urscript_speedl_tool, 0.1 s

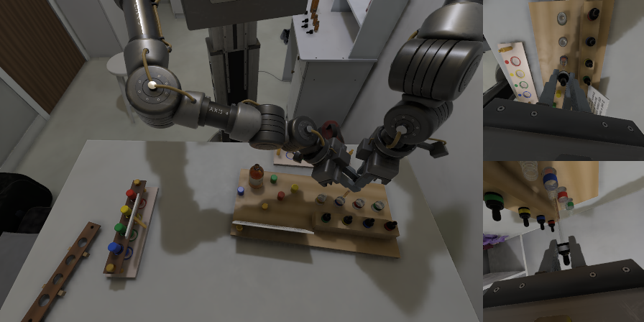R 283 517 265, 78 53 -33, 39 0 92, 20. L 285 484 264, 0 100 0, -40 0 -92, 26. Base. Camera 666, -1 84 54, 100 1 0

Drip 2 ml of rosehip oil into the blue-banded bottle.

speedl(in_tool([0.000, 0.000, 0.000, 0.00, 0.00, 0.00]), a=5) # right
rq_move(255) # right
speedl(in_tool([0.001, 0.002, -0.003, 0.00, 0.00, 0.00]), a=5) # left
rq_move(195) # left
set_base([0.000, 0.000, 0.00])
